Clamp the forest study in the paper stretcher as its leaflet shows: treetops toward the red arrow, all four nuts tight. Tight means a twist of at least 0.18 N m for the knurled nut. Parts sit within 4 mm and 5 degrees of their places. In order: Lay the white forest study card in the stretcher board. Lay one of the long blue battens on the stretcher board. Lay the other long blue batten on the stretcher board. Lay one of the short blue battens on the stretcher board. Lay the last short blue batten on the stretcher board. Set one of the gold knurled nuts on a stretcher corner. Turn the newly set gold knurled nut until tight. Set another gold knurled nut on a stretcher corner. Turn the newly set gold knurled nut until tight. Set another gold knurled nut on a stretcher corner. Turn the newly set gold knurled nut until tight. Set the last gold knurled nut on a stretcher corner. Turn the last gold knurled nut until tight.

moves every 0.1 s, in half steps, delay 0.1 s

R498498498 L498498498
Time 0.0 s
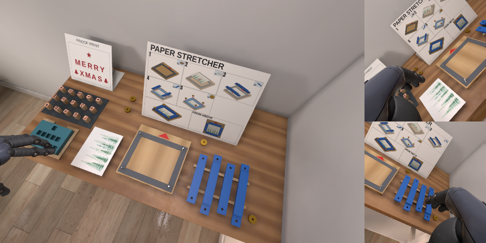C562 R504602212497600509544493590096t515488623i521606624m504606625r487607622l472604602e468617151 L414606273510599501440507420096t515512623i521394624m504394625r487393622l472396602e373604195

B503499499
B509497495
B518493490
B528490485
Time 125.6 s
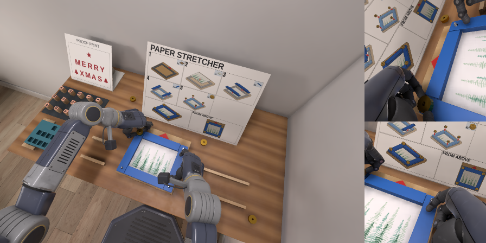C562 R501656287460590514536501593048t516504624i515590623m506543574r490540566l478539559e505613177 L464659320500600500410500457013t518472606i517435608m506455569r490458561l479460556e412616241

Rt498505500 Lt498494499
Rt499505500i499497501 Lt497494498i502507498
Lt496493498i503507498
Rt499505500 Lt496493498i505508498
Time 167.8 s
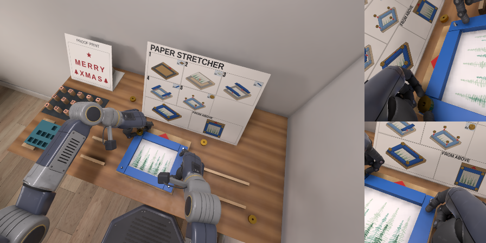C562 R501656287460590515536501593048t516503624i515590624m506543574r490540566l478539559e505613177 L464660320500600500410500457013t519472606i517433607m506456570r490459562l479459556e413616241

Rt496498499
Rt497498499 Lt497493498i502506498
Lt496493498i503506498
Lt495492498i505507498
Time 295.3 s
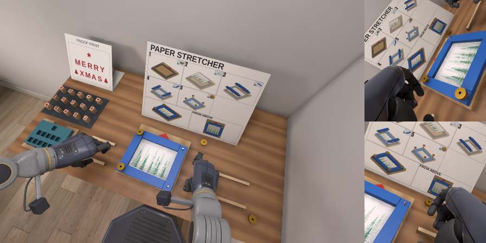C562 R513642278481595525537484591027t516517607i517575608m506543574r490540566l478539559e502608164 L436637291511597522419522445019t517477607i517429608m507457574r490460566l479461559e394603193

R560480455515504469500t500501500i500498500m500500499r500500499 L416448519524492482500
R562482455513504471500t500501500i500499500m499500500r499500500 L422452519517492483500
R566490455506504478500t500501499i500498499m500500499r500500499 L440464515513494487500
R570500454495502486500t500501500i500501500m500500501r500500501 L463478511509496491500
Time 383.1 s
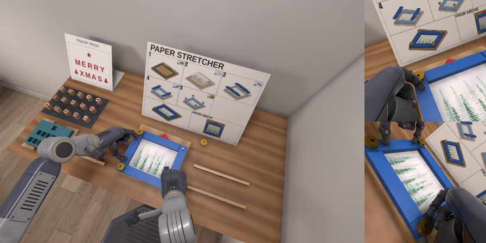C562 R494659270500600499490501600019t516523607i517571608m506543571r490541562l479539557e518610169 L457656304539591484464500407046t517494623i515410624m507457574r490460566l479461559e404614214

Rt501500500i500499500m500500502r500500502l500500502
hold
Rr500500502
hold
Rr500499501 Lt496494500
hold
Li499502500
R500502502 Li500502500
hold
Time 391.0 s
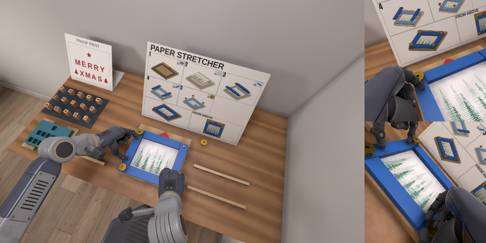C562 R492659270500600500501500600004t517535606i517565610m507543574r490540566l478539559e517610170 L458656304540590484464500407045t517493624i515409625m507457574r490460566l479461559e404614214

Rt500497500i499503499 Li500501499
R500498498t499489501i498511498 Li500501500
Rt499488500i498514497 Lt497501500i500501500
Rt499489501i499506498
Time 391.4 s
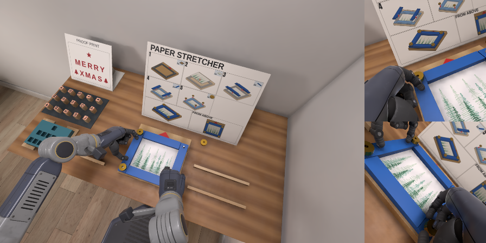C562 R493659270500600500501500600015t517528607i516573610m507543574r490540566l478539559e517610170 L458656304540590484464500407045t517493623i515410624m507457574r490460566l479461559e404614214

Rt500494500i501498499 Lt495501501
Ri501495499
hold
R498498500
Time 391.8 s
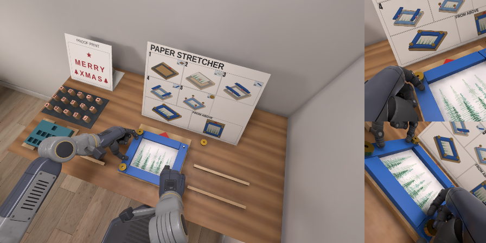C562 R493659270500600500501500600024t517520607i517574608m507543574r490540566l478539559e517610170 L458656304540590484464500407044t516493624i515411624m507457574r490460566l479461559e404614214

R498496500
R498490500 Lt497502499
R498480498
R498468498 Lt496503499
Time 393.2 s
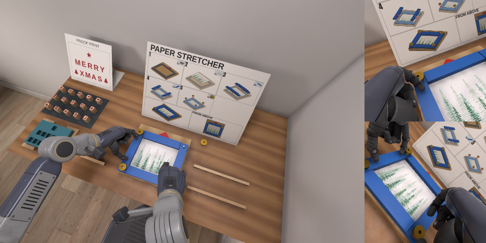C562 R492648270500600500501500600024t517520607i517573607m507543574r490540566l478539559e517611171 L458656304540590484464500407045t516494624i515411624m507457574r490460566l479461559e404614214

R507494509506508503500t500501500i500499500
R517490517510516503500t500504499i500496499
R524486524514524503500t500501500i500500501
R527482530518528506500 Lt495503499
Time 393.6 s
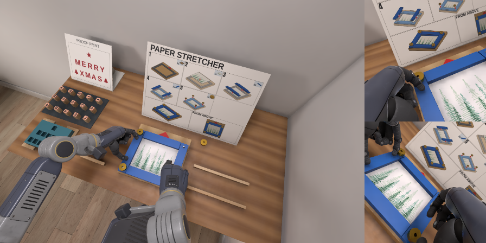C562 R495646273499600504508496600020t517522606i517571607m507543574r490540566l478539559e516611171 L458656304540590484464500407045t516494624i515411624m507457574r490460566l479461559e404614214

R529482533520530506500
R531482533520530506500i500501500
R531482533518530506500 Lt496503500
R531482535518532506500
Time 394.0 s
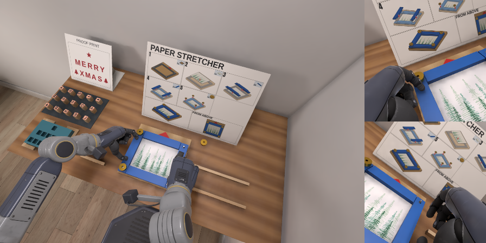C562 R501643280497598518530484594020t517522606i517571608m507543574r490540566l478539559e515611171 L458656304540590484464500407046t516495623i515411624m507457574r490460566l479461559e404614214

R531482535520532504500 Lt496504500
R531486535516530503500
R531490535510530505500 Lt495504500
R529498537500532504500
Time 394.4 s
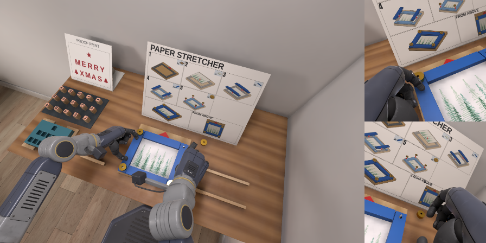C562 R508639289499595531551474582020t517522606i517571608m507543574r490540566l478539559e512613175 L458656304540590484464500407047t516495624i515411624m507457574r490460566l479461559e404614214

R529506539492532505500
R531510539486532505500
R533512539482532504500
R531512539482530504500
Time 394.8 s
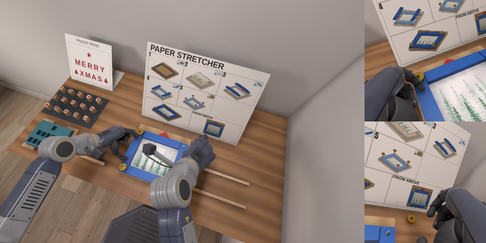C562 R515640297502596526570480568020t517522606i517571608m507543574r490540566l478539559e510616190 L458656304540590484464500407048t515496624i515411624m507457574r490460566l479461559e404614214

R531512539481530506500
R531512539481530506500
R531512541482530504500
R529518535484528505500 Lt496502499
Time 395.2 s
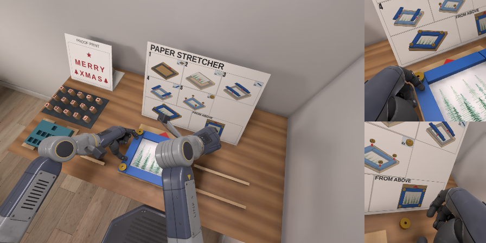C562 R523643305502599511585492552020t517522606i517571608m507543574r490540566l478539559e508615210 L458656304540590484464500407048t515496624i515411624m507457574r490460566l479461559e404614214

R524524528486524505500
R516534519490516503500
R507542509496508502500
R502538502
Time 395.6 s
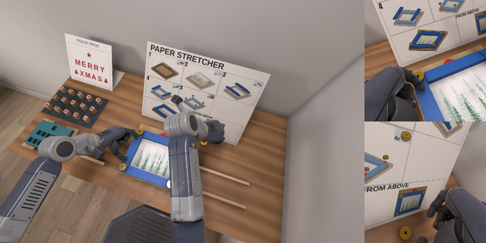C562 R528649312500600500593500536020t517522606i517571608m507543574r490540566l478539559e507612224 L458656304540590484464500407048t515497623i515411624m507457574r490460566l479461559e404614214

R500528498
R500514498
hold
Lt496501500
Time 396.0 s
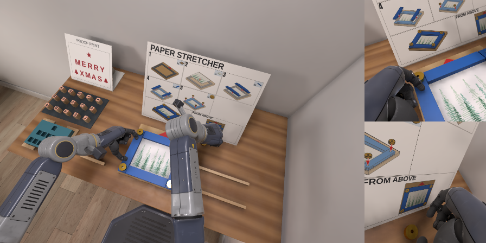C562 R528656312499600500594501535020t517522606i517571608m507543574r490540566l478539559e507612224 L458656304540590484464500407048t515497623i515411624m507457574r490460566l479461559e404614214

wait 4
R498498498
hold
hold
R500504498
R500512498 Lt496501500
R500520498
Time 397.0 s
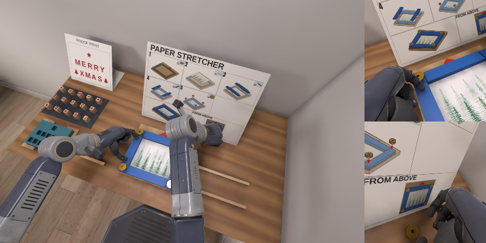C562 R528656312500600500593500536020t517522606i517571608m507543574r490540566l478539559e507612223 L458656304540590484464500407047t515496623i515411624m507457574r490460566l479461559e404614214

R498526500
R498526500
R498524500500500498500
R500522498
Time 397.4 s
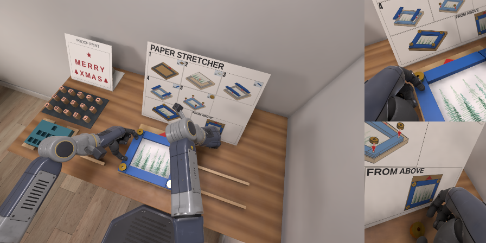C562 R528662312500600500594500535020t517522606i517571608m507543574r490540566l478539559e507612223 L458656304540590484464500407047t515496624i515411624m507457574r490460566l479461559e404614214

R500520498
R500518498
R500516498
R500512498
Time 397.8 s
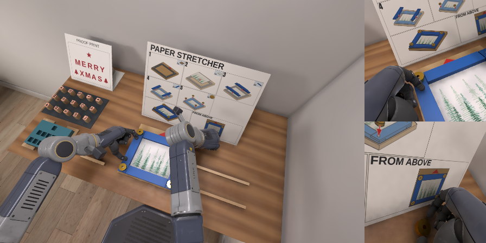C562 R528667312500600500594500535020t517522606i517571608m507543574r490540566l478539559e507612223 L458656304540590484464500407047t515496624i515411624m507457574r490460566l479461559e404614214

R500506498 Lt496501500
R498502500
hold
hold
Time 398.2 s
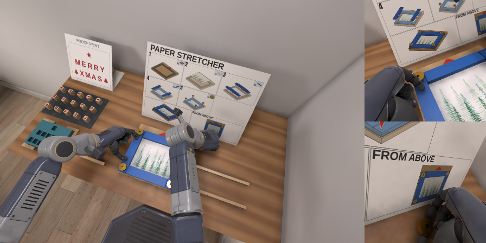C562 R528668312500600500594500535020t517522606i517571608m507543574r490540566l478539559e507612223 L458656304540590484464500407047t515496624i515411624m507457574r490460566l479461559e404614214

hold
Rt501505500i501495500
hold
Ri500495500
Rt500502500i500495500
Ri500495500
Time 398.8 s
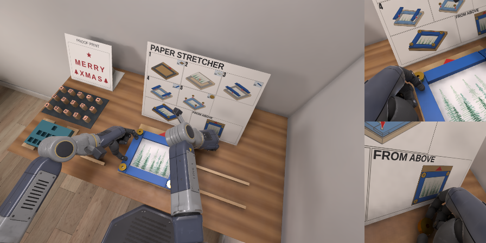C562 R528668312500600500594500535013t517527606i518567608m507543574r490540566l478539559e507612224 L458656304540590484464500407047t515496624i515411624m507457574r490460566l479461559e404614214

Rt499498500i500499500
R500500498t500501499i501498498m500500498r500500499l501500499
Rt500503499i501497498m500500497r500500497l501500497
Rm500500497
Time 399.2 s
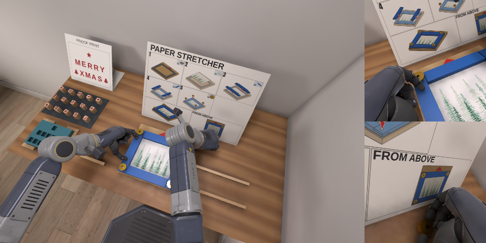C562 R528668312500600500594500535013t517526606i518565608m507543574r490540565l478539559e507612224 L458656304540590484464500407047t515496624i515411624m507457574r490460566l479461559e404614214

Rt500504499i500495499m500500497r500500497
R500496498m500500497r500500497l501501498
R500494498t501504499m500500497l501501498 Lt496500499
R500488498m500500497r500500497l500501498
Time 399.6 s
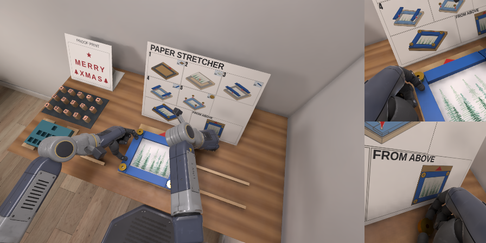C562 R528668312500600500594500535011t517528606i518564608m507543570r490540562l479539556e507612223 L458656304540590484464500407047t515496624i515411624m507457574r490460566l479461559e404614214

R500478500i501494498m500500497r500500497l500500498 Lt496500500
R498462500
R498448498m500500497r500501498l500500498
R500440498
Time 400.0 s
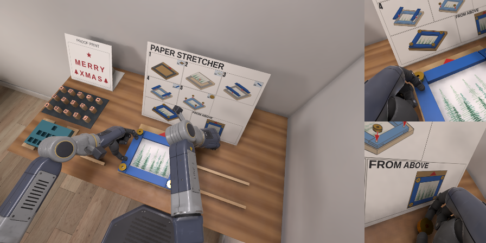C562 R528663312500600500594500535011t518528607i518564608m507543566r490540558l479540553e507612223 L458656304540590484464500407047t515496624i515411624m507457574r490460566l479461559e404614214

R500438498
R500446500t499503498m500501498r499501499l500501499
R500462500
R500478498
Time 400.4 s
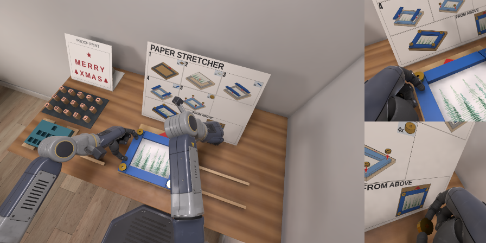C562 R528651312500600500593500535011t518528607i518564608m507544564r490541557l479540552e507611224 L458656304540590484464500407047t515496624i515411624m507457574r490460566l479461559e404614214

Rm500501500r500501499l500501499
R498498498
hold
Lt496499499
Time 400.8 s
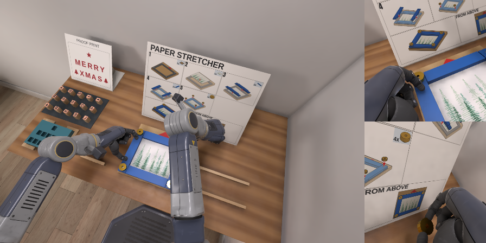C562 R528648312500600500594500535011t518528607i517564608m507545563r490542556l478542551e507611225 L458656304540590484464500407047t515496624i515411624m507457574r490460566l479461559e404614214

R496496498500498500500
R490494495500494500500
R481488492502484500500 Lt496499500
R471482489502474500500
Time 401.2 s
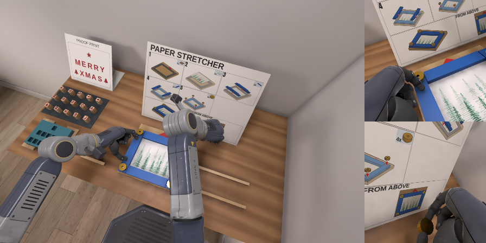C562 R527647312500600500592500539011t518528607i517564608m507545563r490542556l478542551e507611224 L458656304540590484464500407047t515496623i515411624m507457574r490460566l479461559e404614214

R463482485502468500500
R459484484502466500500
R457488484500464500500 Lt496499500
R457496484498464500500
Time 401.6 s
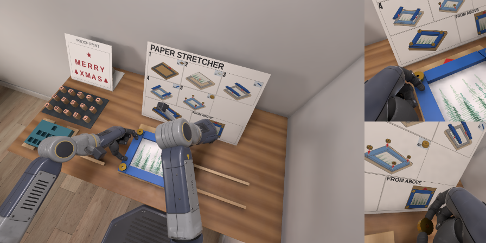C562 R518644309500600501580499560011t518528607i517564608m507545563r490542556l478542551e508614217 L458656304540590484464500407047t515495623i515411624m507457574r490460566l479461559e404614214

R459508484500464500500 Lt496498500
R461516487500466500500
R469524487498474502500
R479532490498482502500 Lt497497500
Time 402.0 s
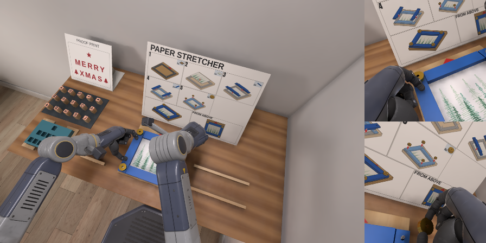C562 R510646306500600500562499578011t518528607i517564608m507545563r490542556l478542551e508615211 L458656304540590484464500407047t515495623i515411624m507457574r490460566l479461559e404614214

R488534495500490500500
R494530497500496500500
R498518498
hold
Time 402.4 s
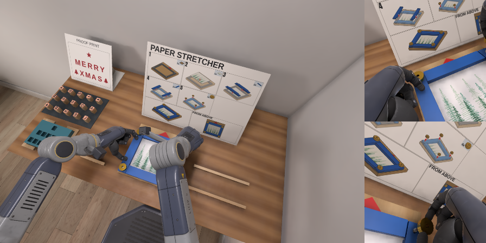C562 R507653305500600499557500582011t518528607i517564608m507545563r490542556l478542551e509616207 L458656304540590484464500407046t515495623i515411624m507457574r490460566l479461559e404614214

Lt497496500
hold
R500500500 Lt497496501
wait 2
R500504498 L500504496500498502500t497495500
R500510498 L502504496498494502500t497496500
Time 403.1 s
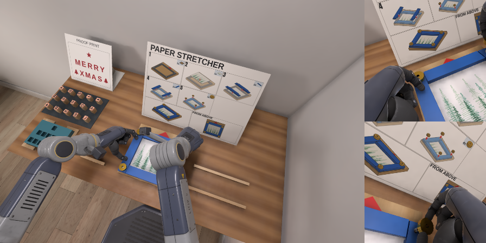C562 R508653305500600500557500582011t518528607i517564608m507545563r490542556l478542551e509616207 L457656304540590484464500407046t515495624i515411624m507457574r490460566l479461559e404614214

R500516498 L502508496498494502500
R500518500 L503510494
R500516500 L503514494500498500500
R500514500 L503518494
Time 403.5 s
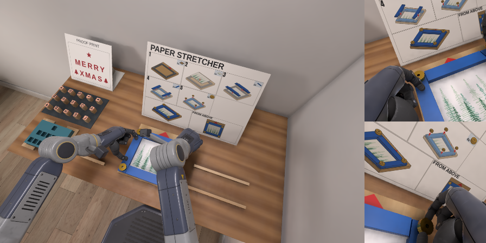C562 R507656305500600500557500582011t518528607i517564608m507545563r490542556l478542551e509616207 L458656304539591484467498406045t514494624i515411624m507457574r490460566l479461559e404614214

R500510500 L503522494t499497500
R500506498 Li500499501
hold
R500502500 L503522492t498496500
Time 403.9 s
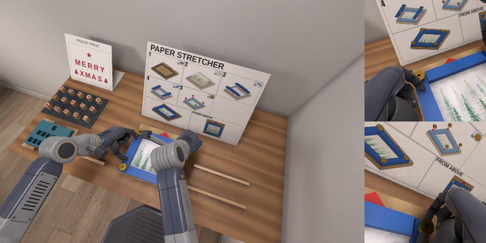C562 R507659305500600500557500582011t518529606i517564608m507545563r490542556l478542551e509616207 L458656304540590484467498406046t514495624i516412624m507457574r490460566l479461559e404614214

Li499497500
hold
Rt500505498i501495498m500500501
Rt500500499i500502500m500500502r500500502l500500501
Rt500497500i500505500r500499502l500499502 Lt498495500i498496500
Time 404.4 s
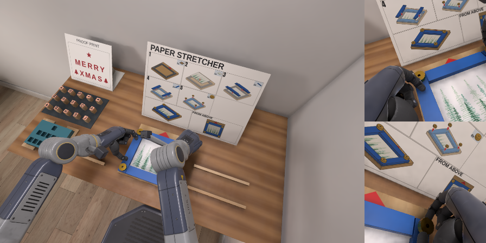C562 R507659305500600500557500582011t518529606i518564608m507545563r490542556l478542551e509616207 L458656304540590485468499405046t514495624i516412624m507457574r490460566l479461559e404614214

Rt497497500i503504500m500500503r500499503
Rt492499500i508501500l501499502 Li498496499
Rt488502500i512497500m500500502r500500502 Lt499495500
Rt488503500i511495500m500500502l501500502
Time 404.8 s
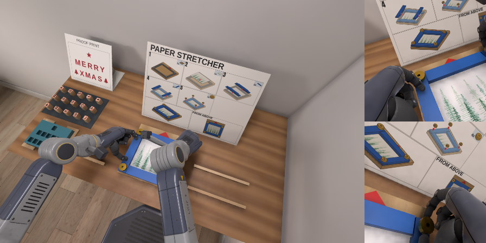C562 R507659305500600500557500582015t513527606i523568609m507545566r490541559l478541553e509616207 L458656304540590485467499405046t513494623i515411624m507457574r490460566l479461559e404614214

Rt493504500i505494499r500500502 Lt499495500
Rt500506500i499493499
Rt505508499i496492498
Rt506507499i495493498m500500501 Lt499494500
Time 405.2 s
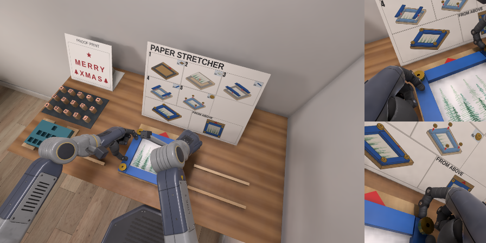C562 R507659305500600500557500582006t505532606i530561608m507545568r490541561l479541555e509616207 L458656304540590485467498406046t514494623i515411624m507457574r490460566l479461559e404614214

Rt505504499i496495498 Li499497500
Rt505504499i496496498
Rt506503498i495496498r500500501l500500501
Rt507503498 L502522496
